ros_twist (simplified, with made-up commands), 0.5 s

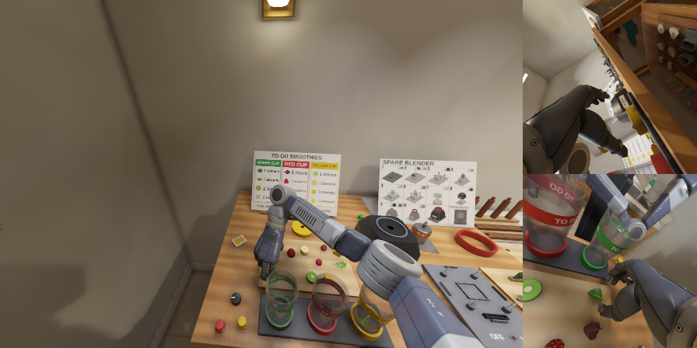R 462 4 69, 0 -1 -100, -94 34 -1, 47, tips 15 16 124, 24 78 125, 6 78 125, -10 41 66, -21 39 59. L 280 -256 66, 98 1 -18, -1 100 0, 96, tips 15 12 123, 21 -106 124, 4 -106 125, -13 -107 122, -27 -102 104. Base. Camera 123 8 614, 86 8 -50, 9 -100 0

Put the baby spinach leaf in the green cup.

right_twist: {linear: {x: 0.001, y: -0.006, z: -0.079}, angular: {x: 0.00, y: 0.00, z: 0.00}}
right_gripper: {position: 0.037}
right_thumb: {thumb_x: 0.000, thumb_y: 0.018, thumb_z: 0.000}
right_index: {index_x: 0.000, index_y: -0.015, index_z: 0.000}
right_middle: {middle_x: 0.000, middle_y: -0.017, middle_z: 0.000}
right_ring: {ring_x: 0.000, ring_y: 0.000, ring_z: 0.000}
right_little: {little_x: 0.000, little_y: 0.000, little_z: 0.000}
left_twist: {linear: {x: 0.000, y: 0.000, z: 0.000}, angular: {x: 0.00, y: 0.00, z: 0.00}}
left_gripper: {position: 0.096}
left_thumb: {thumb_x: 0.000, thumb_y: 0.000, thumb_z: 0.000}
left_index: {index_x: 0.000, index_y: 0.000, index_z: 0.000}
left_middle: {middle_x: 0.000, middle_y: 0.000, middle_z: 0.000}
left_ring: {ring_x: 0.000, ring_y: 0.000, ring_z: 0.000}
left_little: {little_x: 0.000, little_y: 0.000, little_z: 0.000}
cmd_vel: {linear: {x: 0.000, y: 0.000}, angular: {z: 0.000}}
